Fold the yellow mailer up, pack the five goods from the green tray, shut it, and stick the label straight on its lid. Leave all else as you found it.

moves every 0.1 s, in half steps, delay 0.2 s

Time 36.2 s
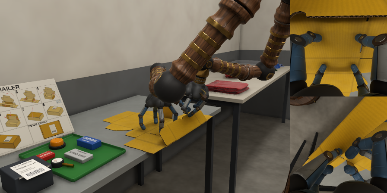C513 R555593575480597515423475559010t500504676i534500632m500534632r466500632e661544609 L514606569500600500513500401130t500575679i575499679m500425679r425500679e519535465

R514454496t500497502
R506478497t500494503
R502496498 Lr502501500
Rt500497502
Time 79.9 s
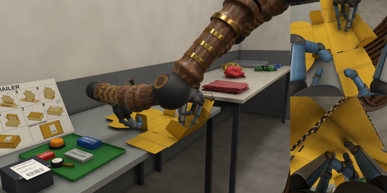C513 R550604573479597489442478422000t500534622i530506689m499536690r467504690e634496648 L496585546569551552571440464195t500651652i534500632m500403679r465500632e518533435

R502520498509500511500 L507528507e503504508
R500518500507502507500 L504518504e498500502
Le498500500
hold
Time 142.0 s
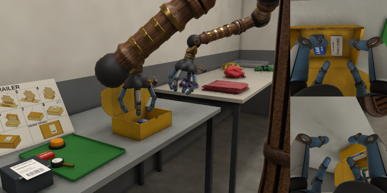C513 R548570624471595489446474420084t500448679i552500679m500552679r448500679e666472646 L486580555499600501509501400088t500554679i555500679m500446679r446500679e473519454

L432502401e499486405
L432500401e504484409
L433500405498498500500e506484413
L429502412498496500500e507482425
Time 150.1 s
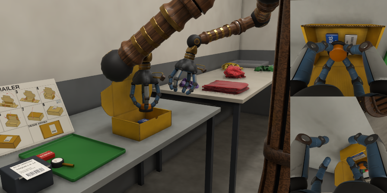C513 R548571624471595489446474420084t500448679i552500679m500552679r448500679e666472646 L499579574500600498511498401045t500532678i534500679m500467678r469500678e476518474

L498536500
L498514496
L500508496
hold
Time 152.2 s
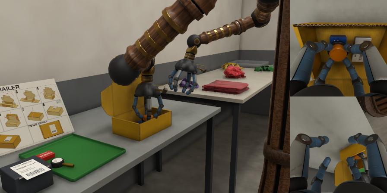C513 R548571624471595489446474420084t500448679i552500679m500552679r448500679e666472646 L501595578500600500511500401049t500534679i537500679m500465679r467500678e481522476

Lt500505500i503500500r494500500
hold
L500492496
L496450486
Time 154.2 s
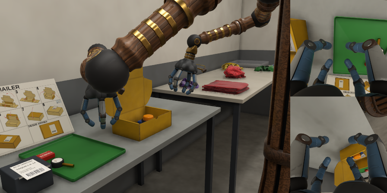C513 R548570623471595489446474420084t500448679i552500679m500552679r448500679e666472646 L449581512500600500525500403063t500541679i542500679m500459679r459500678e476514411

L386508451500478502500
L388510451500478502500e479476509
L388510453500478502500
L401510459500480502500
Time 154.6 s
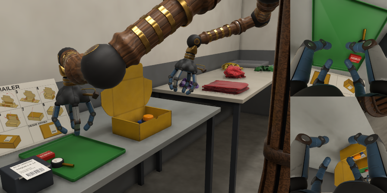C513 R548570623471595489446474420084t500448679i552500679m500552679r448500679e666472646 L423583501501600500541500409063t500541679i542500679m500459679r459500678e474510410

L422512467500482504500
L451518478498490504500
L477524489
L494516497
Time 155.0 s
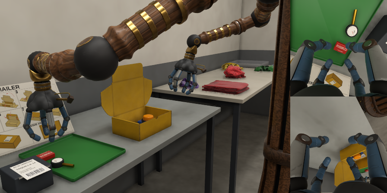C513 R548571623471595489446474420084t500448679i552500679m500552679r448500679e666472646 L401586492501600501555500416063t500541679i542500679m500459679r459500678e469506413

hold
L502500502
hold
L502500500
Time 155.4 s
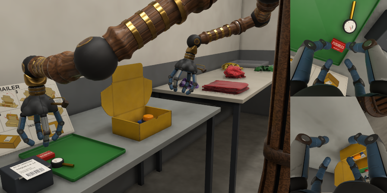C513 R548571623471595489446474420084t500448679i552500679m500552679r448500679e666472646 L398589490500600500556500417063t500541679i541500679m500459679r459500678e469507415

hold
hold
L502500500
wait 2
L502500500
hold
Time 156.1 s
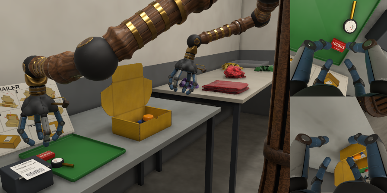C513 R548571623471595489446474420084t500448679i552500679m500552679r448500679e666472646 L398589490500600500556500417063t500541679i541500679m500459679r459500678e469507415

L501508506t500505500i505500500m500494500r494500501
L500526514t500509500i509500500m500491500r490500501
L498540520t500508500r491500500e495506529
L497542523m500495500
L498542518
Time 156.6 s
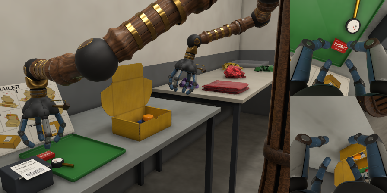C513 R548570623471595489446474420084t500448679i552500679m500552679r448500679e666472646 L398593493500600500556500417076t500548679i547500679m500453679r453500679e469508417

L501546508
L500538498
L502524498
L502510500
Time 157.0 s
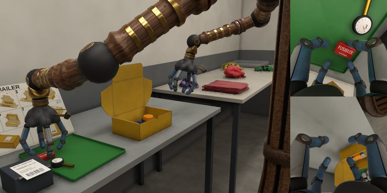C513 R548571624471595489446474420084t500448679i552500679m500552679r448500679e666472646 L397603496501600500556499417081t500551679i550500679m500449679r449500679e469510424

L502502500
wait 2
Lt500495500i494500500m500505500r505500500
hold
Lt500495500i494500500m500505500r505500500
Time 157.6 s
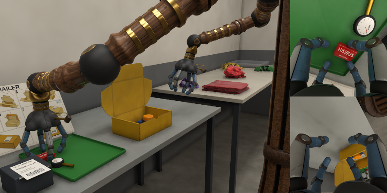C513 R548571623471595489446474420084t500448679i552500679m500552679r448500679e666472646 L397606496500600500556500417081t500551679i550500679m500449679r449500679e469511425

Lt500495500i494500500m500505500r505500500
Lt500495500i494500500m500505500r505500500
Lt500501500i494500500m500505500r505500500
Li494500500m500505500r506501500
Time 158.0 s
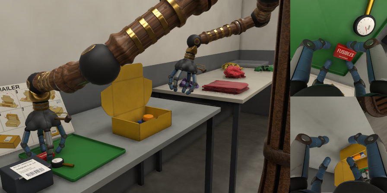C513 R548571623471595489446474420084t500448679i552500679m500552679r448500679e666472646 L397605496500600500556500417070t500545679i543500679m500455679r454500679e469511425

Li494500500m500505500r506501500
Li494500500m500505500r506501500
Li494500500m500505500r507501500
Li494500500m500505500r507501499
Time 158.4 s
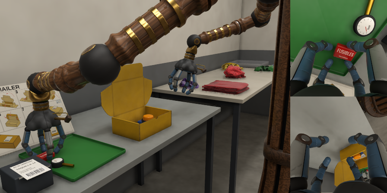C513 R548571623471595489446474420084t500448679i552500679m500552679r448500679e666472646 L397605496500600500556500417065t500546679i536500679m500461679r459499680e469511425

Li494500500m500505500r508501499
Li494500500m500505500r508501499
Li493500499m500505500r508502499
Li499500499m500506500r508502499
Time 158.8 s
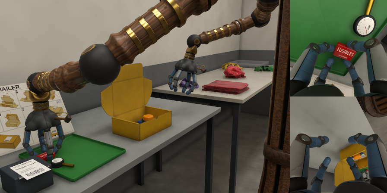C513 R548571623471595489446474420084t500448679i552500679m500552679r448500679e666472646 L397605496500600500556500417060t500547679i529500680m500467679r464498680e469511425

Lm500506500r508502499
Lm500506499r509502498
Lm500506499r509502498
Lm500505499r509502498
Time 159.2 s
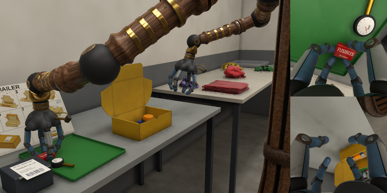C513 R548571623471595489446474420084t500448679i552500679m500552679r448500679e666472646 L397605496500600500556500417054t500548680i527499679m500473679r469498681e469511425

Lm500504500r509503498
Lm500504500r509503498
Lm500504500r510503498
Lm500504500r510503498
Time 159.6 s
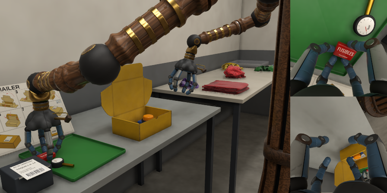C513 R548571623471595489446474420084t500448679i552500679m500552679r448500679e666472646 L397605496500600500556500417049t500548680i528500679m500480678r473497681e469511425

Lm500504500r510504498
Lm500504500r511504497
Lm500505500r511504497
Lm500505500r512504497
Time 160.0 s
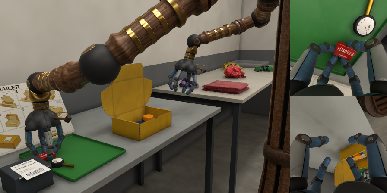C513 R548571623471595489446474420084t500448679i552500679m500552679r448500679e666472646 L397605496500600500556500417045t500549680i529500680m500484679r477496682e469511425

Lm500505500
Lm500506500r512504497
Lm500501499r512505497
Lt500496499r512505497
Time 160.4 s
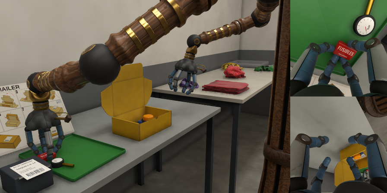C513 R548571623471595489446474420084t500448679i552500679m500552679r448500679e666472646 L397605496500600500556500417041t500550680i530500680m500489679r481495682e469511425

Lt500490497i489500495m500510494r514504492
Lt500484494i480500490m500519489r521505486
Lt500479493i474500487m499524486r526505482
Lt500479493i476500488m499522486r525505484
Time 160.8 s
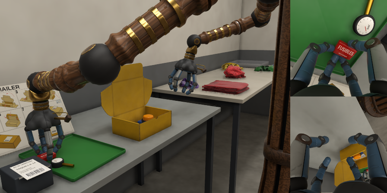C513 R548571623471595489446474420084t500448679i552500679m500552679r448500679e666472646 L397605496500600500556500417040t500550680i530500680m501490679r485495682e469511425

Lt500480493i478500488r524505485
Li478500489m500520487r526504483
hold
hold
L508448501500502500500e493482479
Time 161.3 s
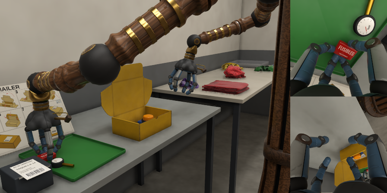C513 R548571623471595489446474420084t500448679i552500679m500552679r448500679e666472646 L397605496500600500556500417038t500550680i527501679m501493678r487496680e469511425

L521402506500506500500e489470461
L556412516502512500500e501484458
L594448527500518500500e516504462
L613470533500522498500e519514472
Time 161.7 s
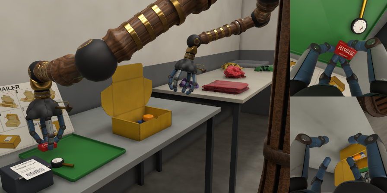C513 R548571623471595489446474420084t500448679i552500679m500552679r448500679e666472646 L401592497499600500553500415038t500550680i527501679m501493678r487496680e468508420

L617478535500524498500e518516480
L619482536500524498500e517516488
L619482536500522498500i479501489m499520487e513516494
L619482536500522498500e510514501
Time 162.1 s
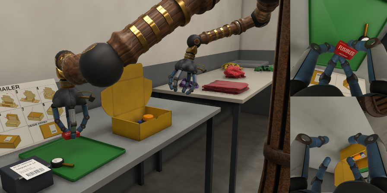C513 R548571624471595489446474420084t500448679i552500679m500552679r448500679e666472646 L425585505499600500538501407038t500550680i527501679m501493678r487496680e473510412

L619482538500524496500
L614484549500524496500
L604488562500522498500
L590494580500514498500e486512572
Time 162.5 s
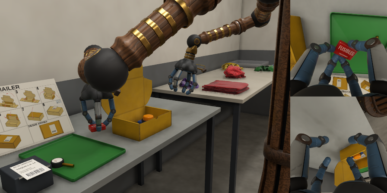C513 R548570623471595489446474420084t500448679i552500679m500552679r448500679e666472646 L451581513499600500521500402038t500550680i527501679m501493678r487496680e475514411

L578498596500508498500e483510593
L572500602e488512602
L570500601e496514603
L568500601e500512605
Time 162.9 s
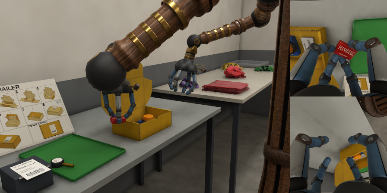C513 R548571624471595489446474420084t500448679i552500679m500552679r448500679e666472646 L470580533500600500511500401038t500550680i527501679m501493678r487496680e473516426

L568502601e504508604
L563516595t500479493i479502489m498520487e512508599
L554536586e520510586
L531574555e528520551
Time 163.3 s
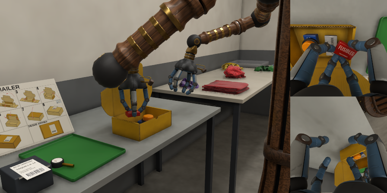C513 R548571624471595489446474420084t500448679i552500679m500552679r448500679e666472646 L485580556500600499511499401038t500550680i527501679m501493678r487496680e472519450

L507600523e528528515
L496576502
L498538496
L498516496
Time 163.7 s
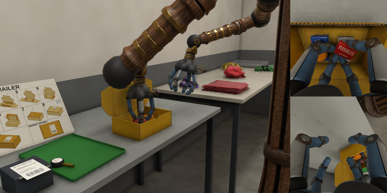C513 R548571624471595489446474420084t500448679i552500679m500552679r448500679e666472646 L491597567500600499511499401038t500550680i527501679m500493678r487496680e478522464

L500508498
L500504498
hold
Li479503490
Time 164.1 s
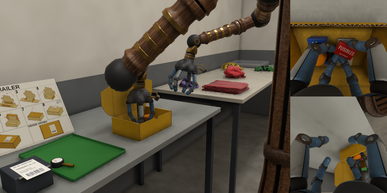C513 R548571624471595489446474420084t500448679i552500679m500552679r448500679e666472646 L491601567500600500511500401038t500550680i527501679m500493678r487496680e479524463

hold
hold
hold
L500500496
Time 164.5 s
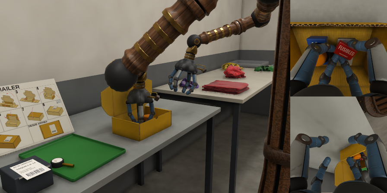C513 R548571624471595489446474420084t500448679i552500679m500552679r448500679e666472646 L491601567500600500511500401038t500550680i527501679m501493678r487496680e479524463

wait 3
Lt500489497i489502495m499511494r513502493
Lt500501500i499500500m500501500r501500500
Li501500500m500499500r499500500
Lt500501500i501500500m500498500r499500500
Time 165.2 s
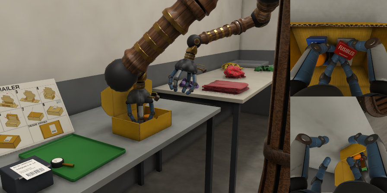C513 R548571624471595489446474420084t500448679i552500679m500552679r448500679e666472646 L490601566500600500511500401039t500551680i528501679m501492678r486496681e479525463

L500500498t500501500i502500500m500498500r499500499
Lt500502500i503500500m500497500r498500499
Lt500507499i512500499m499487500r490502498
Lt500511498i517499499m499476500r478503500
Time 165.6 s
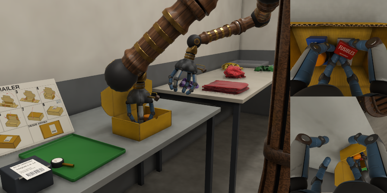C513 R548571624471595489446474420084t500448679i552500679m500552679r448500679e666472646 L490601566500600500511500401044t500554680i530501680m501490679r484496681e479525463

Lt500513499i520499500m499467501r473503499
Lt500514499i520499500m500469500r469502499
Lt500508500i518499500m500473500r476502499
Lt500502500i514499500r485501500
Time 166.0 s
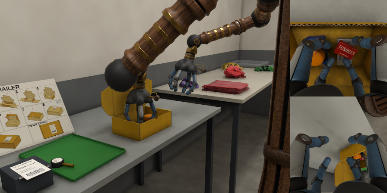C513 R548571624471595489446474420084t500448679i552500679m500552679r448500679e666472646 L490601566500600500511500401084t500567679i548501679m500463679r461499679e479524463

L502472498t500497500i504499500
L504420496t500496500i498500500r498500500
L491398477t500496500e470470483
L471416445t500496500e468472453
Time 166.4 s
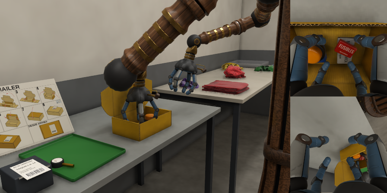C513 R548571624471595489446474420084t500448679i552500679m500552679r448500679e666472646 L491596566500600500511500401108t500570679i561500679m500443678r442500679e479524463

L452448419t500496500e477484424
L438480400t500495500i499500500e487492405
L433498393t500495500e494494396
L433500393t500495500e498490398
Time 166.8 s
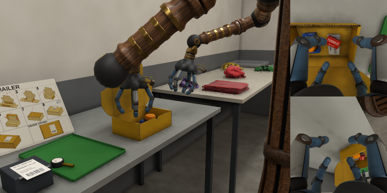C513 R548571624471595489446474420084t500448679i552500679m500552679r448500679e666472646 L483580553499600501511501401103t500565679i559500679m500442678r442500679e473519452

L433500393t500496500e502486399
L431502391t500496500e507484403
L429502395498498500500t500498500e511482408
L426504400498494500500e513480418
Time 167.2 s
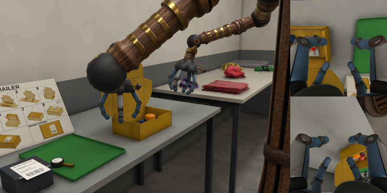C513 R548571624471595489446474420084t500448679i552500679m500552679r448500679e666472646 L468580530500600501511501401098t500560679i558500679m500442678r442500679e473517428

L418506405498494500500e510478428
L413510413498494498500e509478441
L410510416498494500500e506478451
L408512418500494500500e505478457
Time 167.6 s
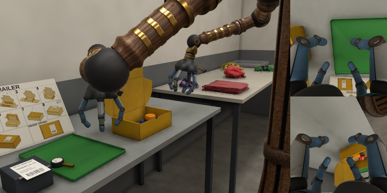C513 R548571623471595489446474420084t500448679i552500679m500552679r448500679e666472646 L450581508500600501514501401096t500558679i558500679m500442678r442500679e476513408

L410512416500494500500
L408510416498494502500
L417512423498494502500
L428512436500494502500
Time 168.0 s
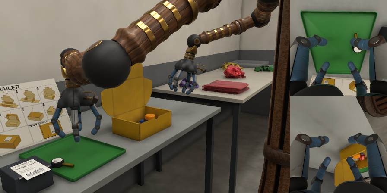C513 R548570623471595489446474420084t500448679i552500679m500552679r448500679e666472646 L430584490501600500519500402096t500558679i558500679m500442678r442500679e478508398

L448516452e497488490
L473522473
L491520489
hold
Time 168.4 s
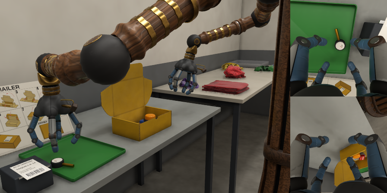C513 R548571623471595489446474420084t500448679i552500679m500552679r448500679e666472646 L415587477501600500521500402096t500558679i558500679m500442678r442500679e478506395

L502502500
L502500500
hold
hold
hold
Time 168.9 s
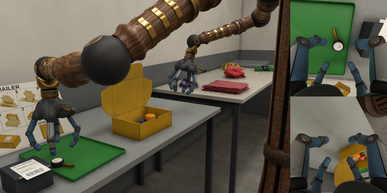C513 R548570623471595489446474420084t500448679i552500679m500552679r448500679e666472646 L414589476500600500522500402096t500558679i558500679m500442678r442500679e478506395

L502500502
hold
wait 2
L504510500500498500500t500494500i494500500m500505500r506500500
L504524502t500489500i489500500m500511500r512500500
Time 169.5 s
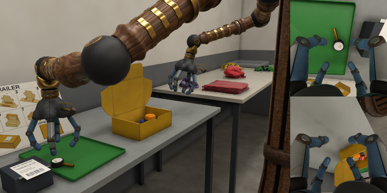C513 R548571623471595489446474420084t500448679i552500679m500552679r448500679e666472646 L414589477500600500521500402096t500558679i558500679m500442678r442500679e478506395

L504530504500498500500t500488500i488500500m500511500r512500500
L502528504500496500500t500497500i494500500r502500500
L504526504t500495499i493500498m500506499r507500498
L504528502500498502500t500498500i498500500m500501500r503500500
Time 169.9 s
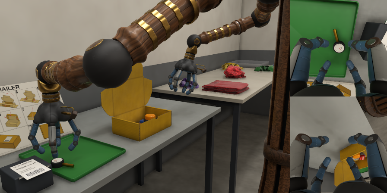C513 R548571623471595489446474420084t500448679i552500679m500552679r448500679e666472646 L415594477500600500523500403077t500548679i549500679m500451679r452500679e479508396

L502536500t500499500i498500500m500501500r502500500
L502540500t500494498i490500497m500510497r509500497
L502530500t500498500i499500500m500501500r502500500
L502516498t500498500i498500500m500502500r503500500
